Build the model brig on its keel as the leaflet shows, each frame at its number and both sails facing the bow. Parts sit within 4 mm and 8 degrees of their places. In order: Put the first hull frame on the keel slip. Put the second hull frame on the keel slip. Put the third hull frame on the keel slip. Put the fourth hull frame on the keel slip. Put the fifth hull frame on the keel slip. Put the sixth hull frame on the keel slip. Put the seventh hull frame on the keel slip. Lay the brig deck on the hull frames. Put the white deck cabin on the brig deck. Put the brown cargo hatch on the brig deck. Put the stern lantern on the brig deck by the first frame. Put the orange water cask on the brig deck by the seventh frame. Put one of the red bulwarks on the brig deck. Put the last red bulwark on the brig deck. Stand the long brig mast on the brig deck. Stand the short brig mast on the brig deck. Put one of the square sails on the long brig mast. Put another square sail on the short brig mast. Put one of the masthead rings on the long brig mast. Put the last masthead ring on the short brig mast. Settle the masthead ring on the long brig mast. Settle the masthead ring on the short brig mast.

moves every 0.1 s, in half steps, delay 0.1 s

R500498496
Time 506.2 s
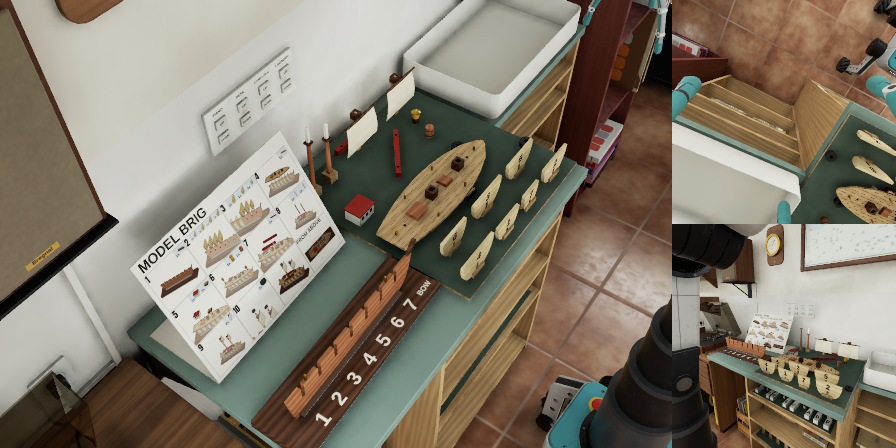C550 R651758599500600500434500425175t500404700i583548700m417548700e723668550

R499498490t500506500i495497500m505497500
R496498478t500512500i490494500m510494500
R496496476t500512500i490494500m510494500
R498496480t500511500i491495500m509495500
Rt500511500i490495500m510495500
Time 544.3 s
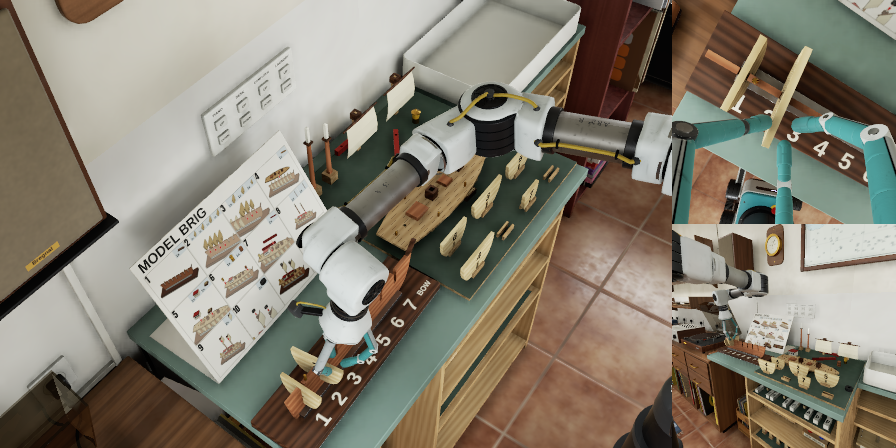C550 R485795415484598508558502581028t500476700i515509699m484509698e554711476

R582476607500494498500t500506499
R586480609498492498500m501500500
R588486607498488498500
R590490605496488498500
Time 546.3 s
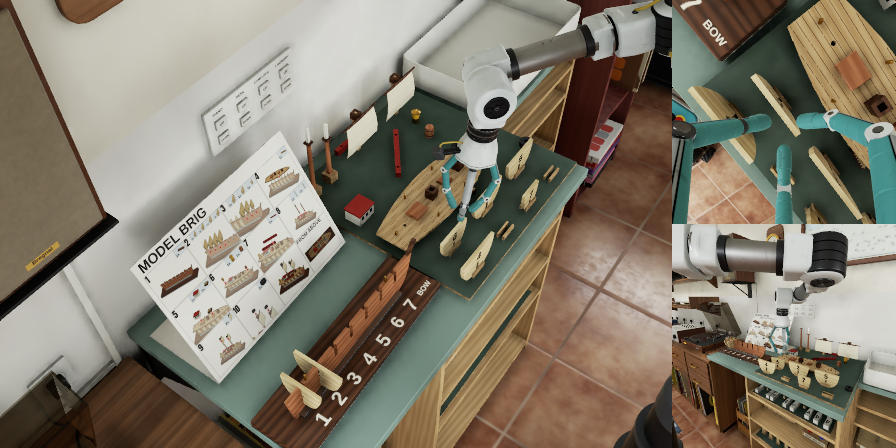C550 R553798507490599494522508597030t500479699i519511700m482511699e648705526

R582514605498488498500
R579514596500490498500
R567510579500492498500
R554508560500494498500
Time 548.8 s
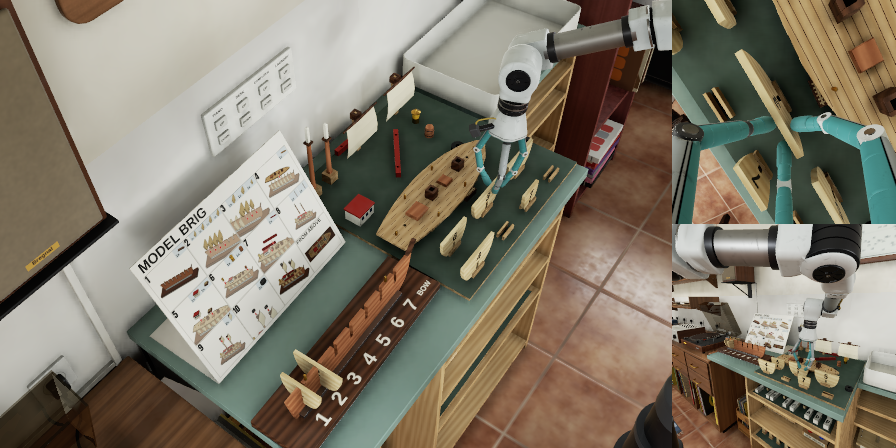C550 R572809530493599490513511599017t500485700i512507700m487508700e659704524

Rt500505500i499500500
Rt500499500m505498500
Rm506497500
hold
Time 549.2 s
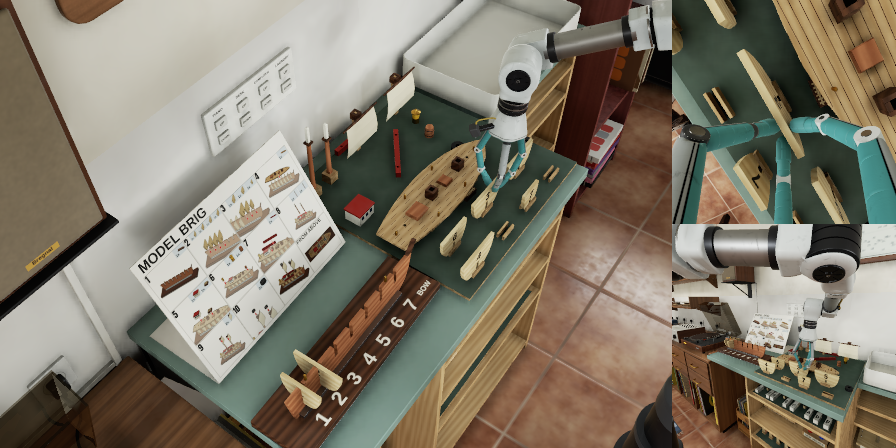C550 R572809530493599490513511599011t500488700i511507700m491504700e659704524

Rt500505499i494496498m505498498
Rt500510497i487493495m510495495
Rt500514495i481489492m516492492
Rt500512495i480489491m516493492
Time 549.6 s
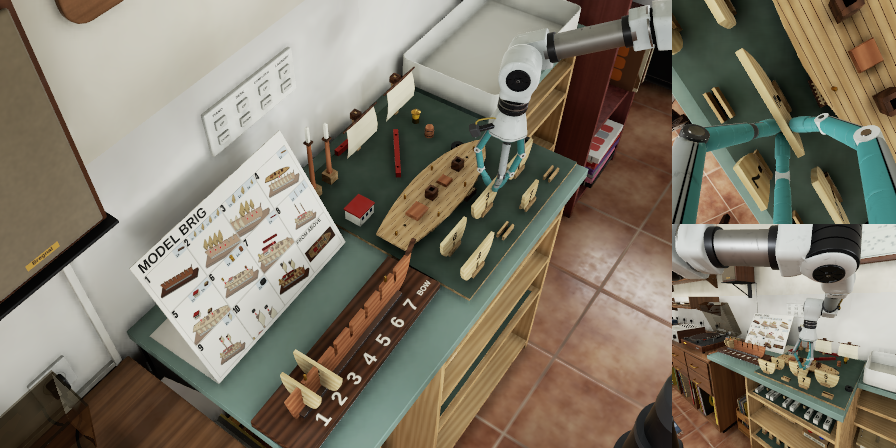C550 R572809530493599490513511599005t500491698i511506700m495501699e659704524

R502492496t500511496i480488491
R502486496m515495494
R502478496
R500472496
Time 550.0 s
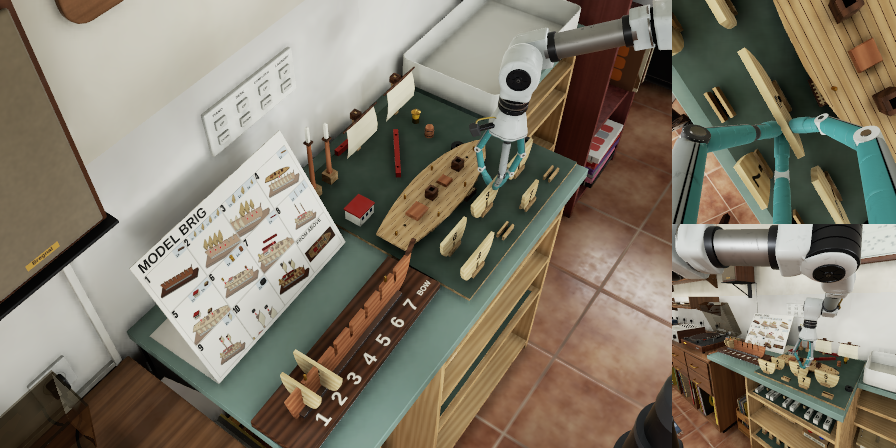C550 R572808530493599490513510599003t500493698i510506700m495500698e660704524

R500468496
R500468496
Rm515496494
R502486498i481487491m515497494
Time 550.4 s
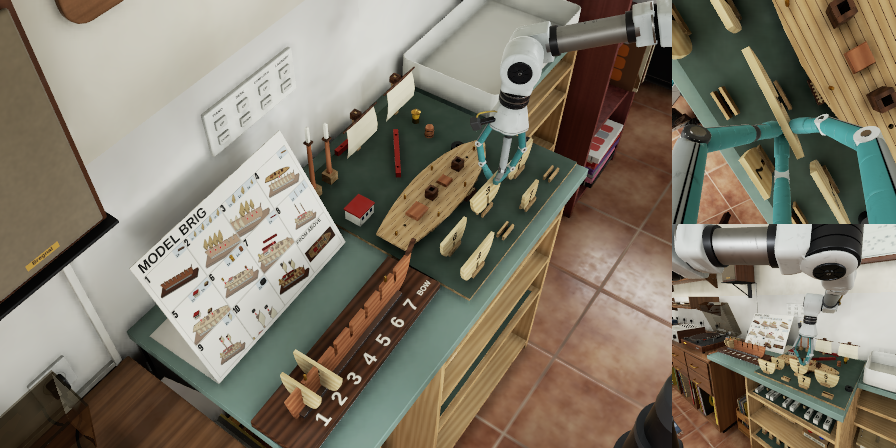C550 R572804530493599490513510599003t500493698i510506700m495500698e661703524

hold
hold
hold
R496478481500504500500
R487458465500510500500i481486491
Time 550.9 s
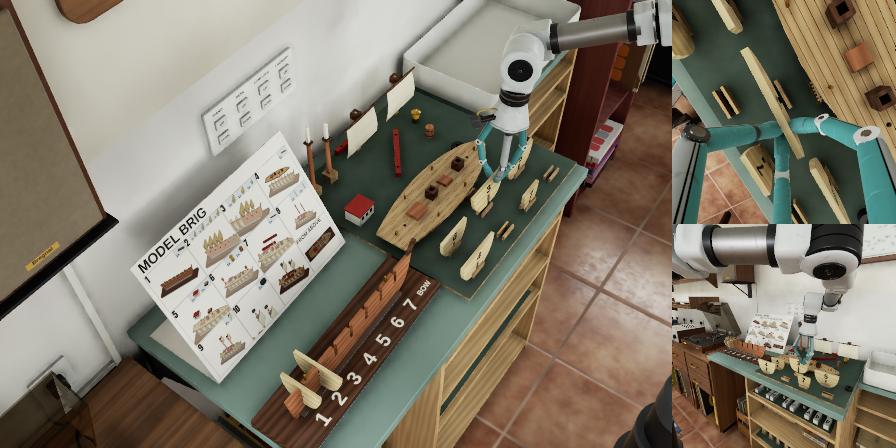C550 R572803530493599490513511599003t500493698i510506700m495500698e661703524

R474434441500518502500
R463420424502524502500
R453414409502530502500t500511496m515498495
R444416400500534500500
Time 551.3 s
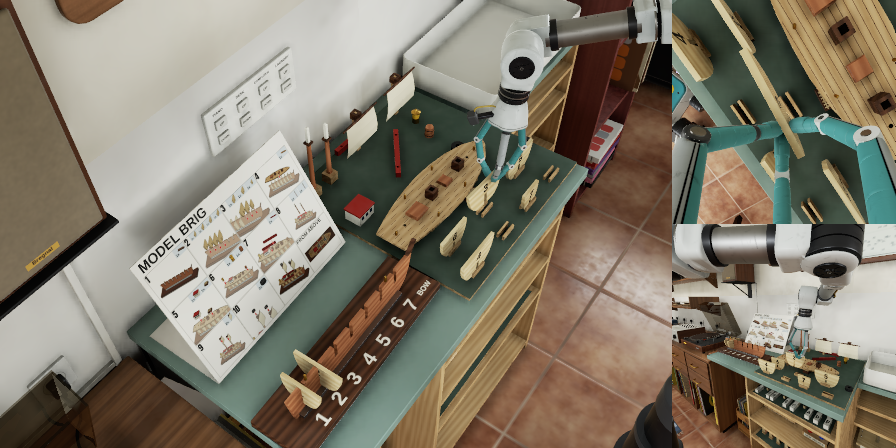C550 R568795523491599491521511597003t500493698i510506700m495500698e661702524

R434424395500538500500
R428432392500542500500
R424442390502544502500e414494514
R423452388500546502500e402488510
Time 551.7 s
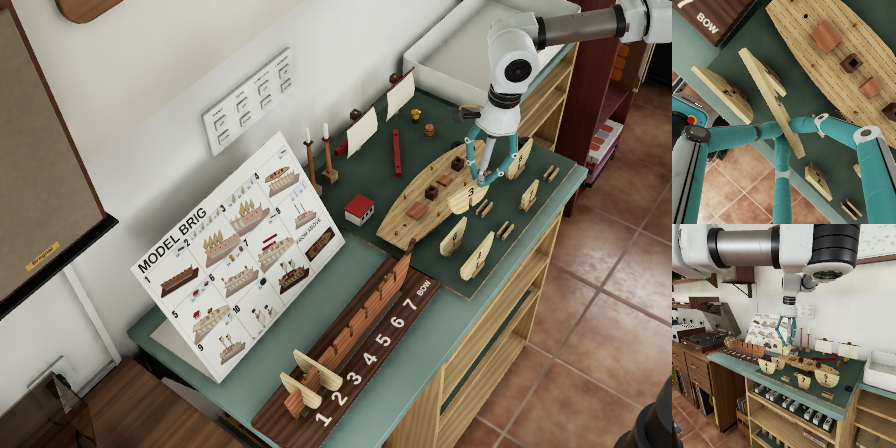C550 R558783507489599494540510591003t500493698i511506700m495501698e653703525

R419462387502546502500
R419472387500548502500
R418482389502548502500
R418488389502548502500i482485491m515499495
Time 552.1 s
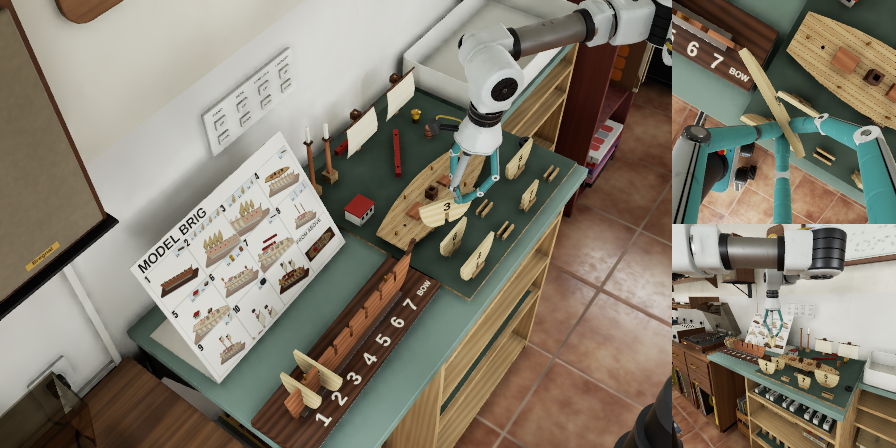C550 R543776487487599498565510576003t500493698i511506700m495501698e630701526

R418496391502546502500
R416502391502546502500
R414508393502548502500i480489491m515493493e360500456
R410508393502548502500
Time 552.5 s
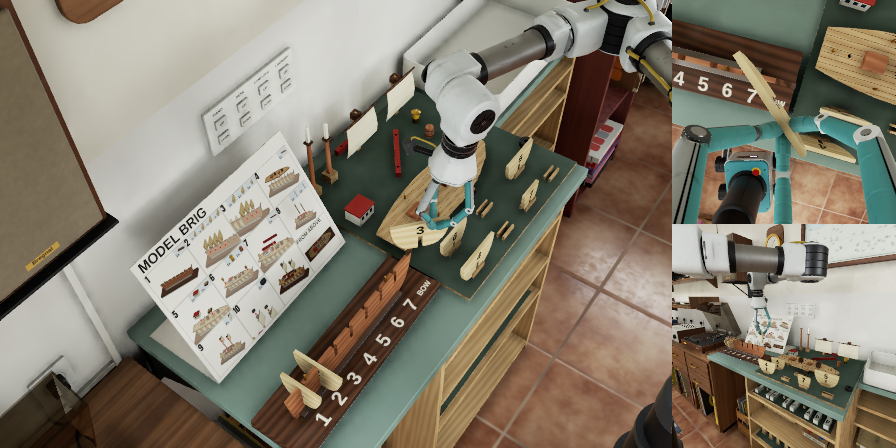C550 R531775472487599502580510559003t500493698i511505700m496501698e612702523

R408506392502548502500
R406502390502546502500
R406504390502546502500
R407504386502544502500
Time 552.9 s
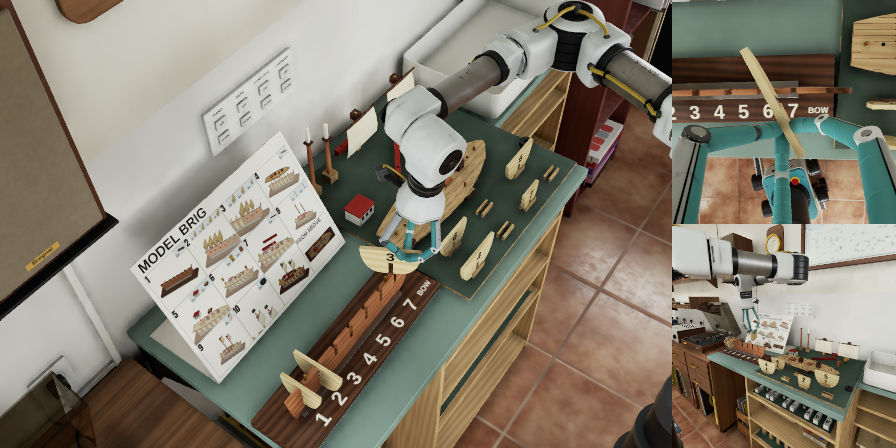C550 R516777456488599507593509536003t500493698i510506700m495500698e588702513

R411508385502542502500
R413512385502538500500
R419518387502534500500
R424520394502530500500
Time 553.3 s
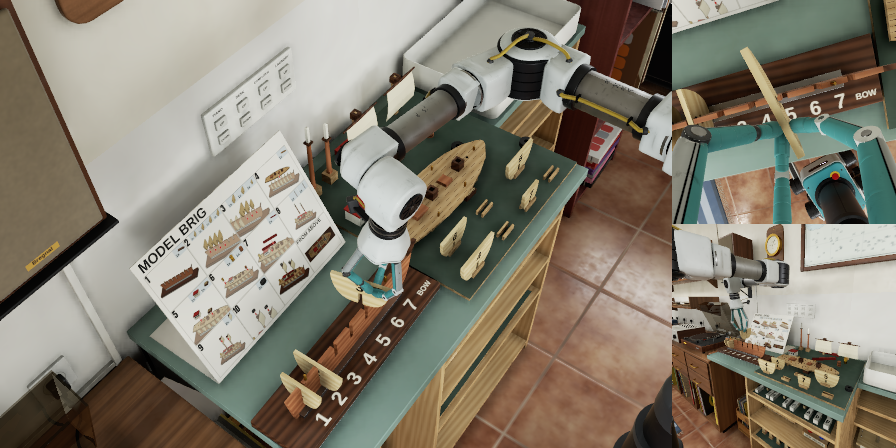C550 R501779438490599511599509513003t500493698i510506700m495500698e568703496

R439518410502524502500
R453514429502518502500
R474508457
hold
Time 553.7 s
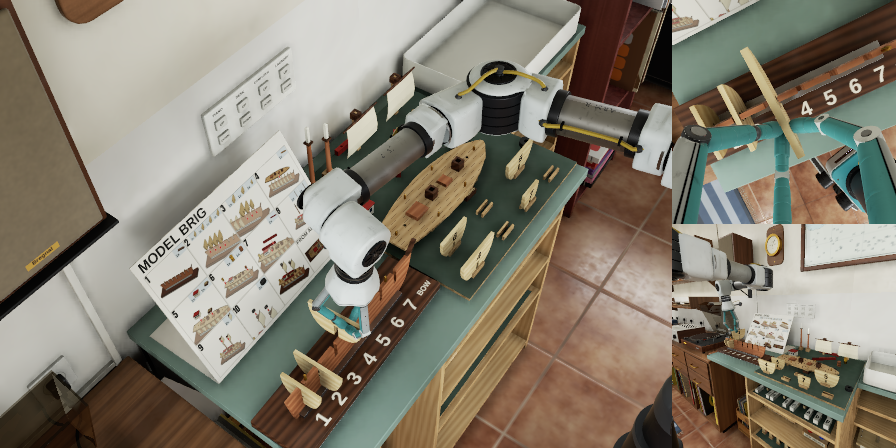C550 R489782421492599514600508497003t500493698i510506700m495500698e554705477

hold
R500498498
hold
R500498496
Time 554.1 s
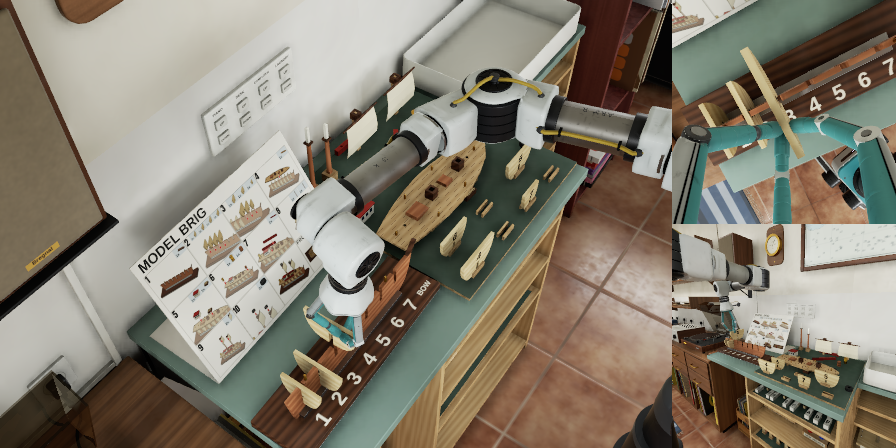C550 R489783420492599514599509496003t500493698i510506700m495500698e554706477

R502500496
R503506494502502500500
R502512496
R502514496504502500500
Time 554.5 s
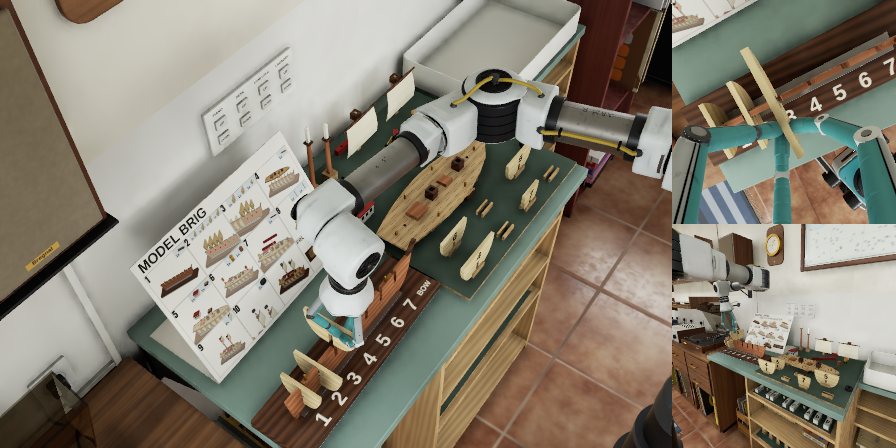C550 R489783420492599514599509495003t500493698i510506700m495500698e554706477

R502512496
R502510496
R502512498
R500514498
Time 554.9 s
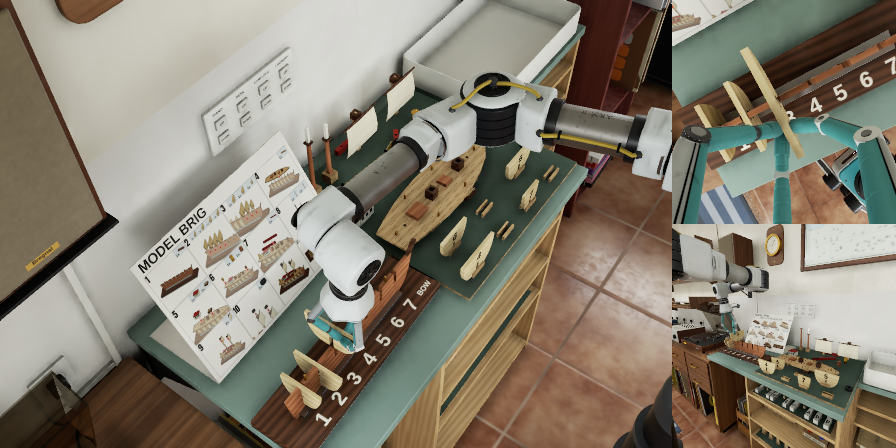C550 R489786420492598515599509495003t500493698i510506700m495500698e553707476

R500518498
R500524498
R502534498
R502548498
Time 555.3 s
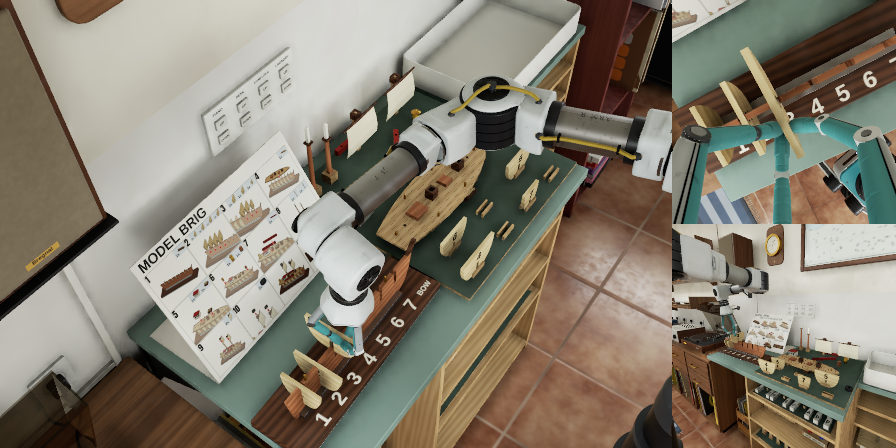C550 R489790420492598516599509495003t500493698i510506700m495500698e553709475

R502552496
R500550496
R500540498
R502530498
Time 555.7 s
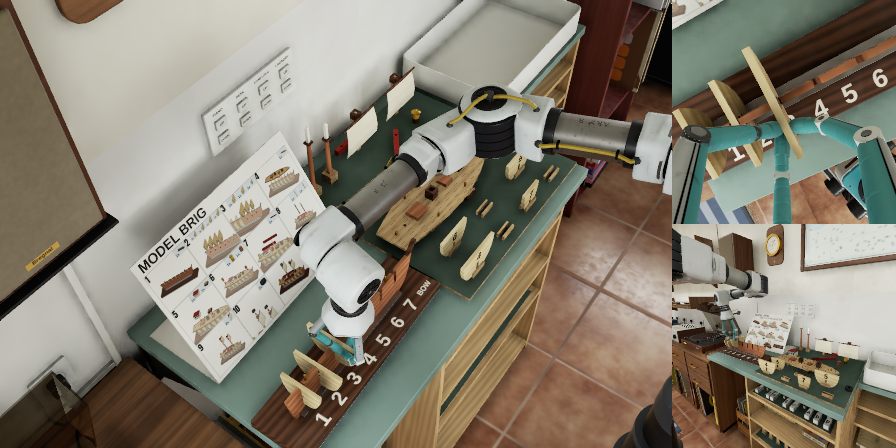C550 R488797420492598516599509495003t500493698i510506700m495500698e553712475

R502522496
R502516496
R500512496
hold
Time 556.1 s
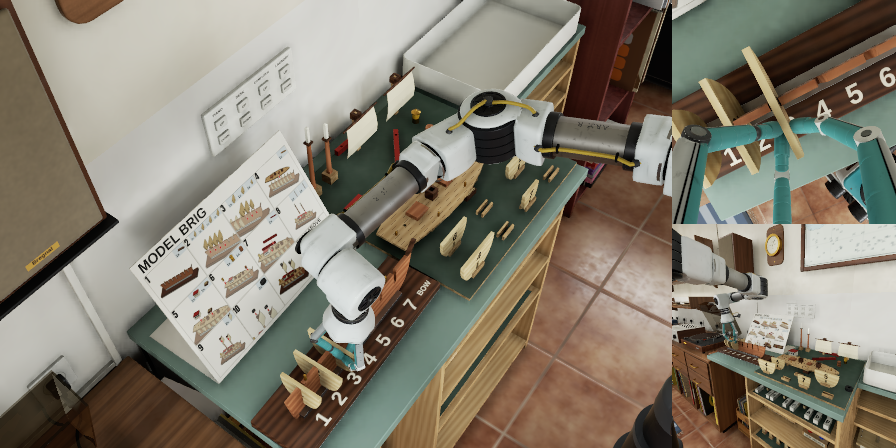C550 R489802420492598515599509495003t500493698i510506700m495500698e553715474

R500502498
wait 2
Rt500505498i490494496m508497497
Rt500499500i500500501m500500501
Ri501500500m499500500
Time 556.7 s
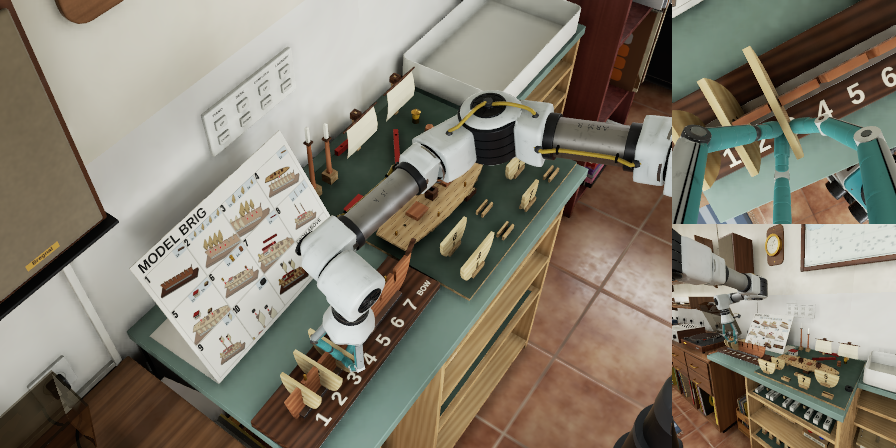C550 R489802420492598515599509495004t500493698i510507700m495500698e553715474

Rt500499500i501500500m499501500
Rt500498500i501501499m498501499
Ri502501500m498501500
Ri501501500
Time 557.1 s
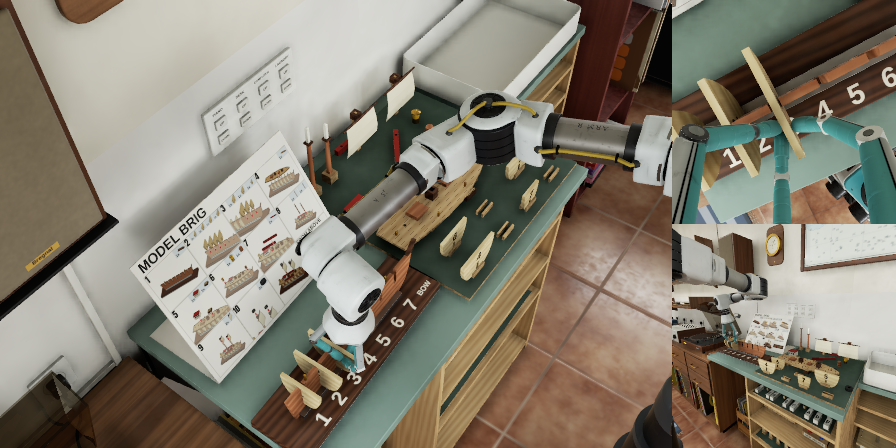C550 R488802420492598515599509495009t500490698i513508700m493501698e553715474

Rt500499500i500500499m497503500
Rt500498501m496504501
Rt500497501i499499500m496504501
Rm498503501
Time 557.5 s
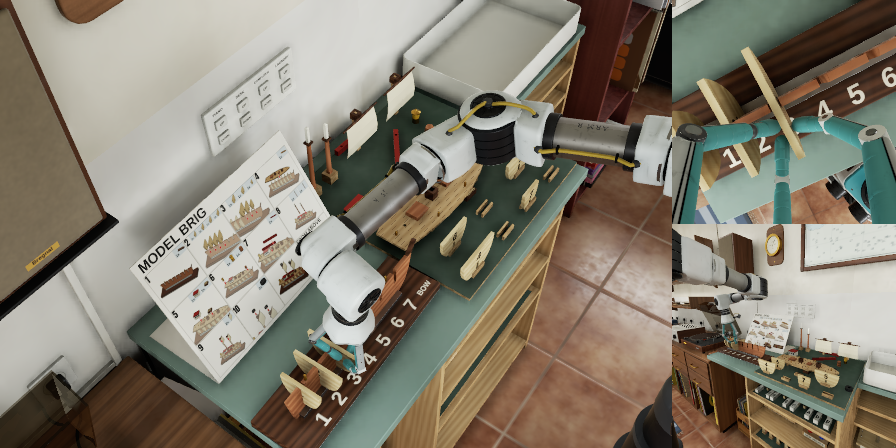C550 R489802420492598515599509495012t500489698i513508699m490504699e553715474

hold
Rt500499501
hold
R502494498
